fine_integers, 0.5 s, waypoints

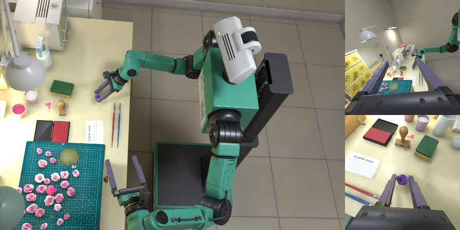R 534 -156 50, 61 18 -77, 29 -96 0, 35. L 419 300 412, 30 -95 -7, -93 -28 -23, 80. Camera 432 765 1589, -13 -48 -87, -99 2 14
53366,-15595,4990,-28383,-4193,-10189,3471,41935,29990,41202,13971,-12995,15517,8000

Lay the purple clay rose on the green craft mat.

53130,-4804,17044,-27580,-6333,-9796,3216,41909,30011,41204,13973,-13009,15523,8000
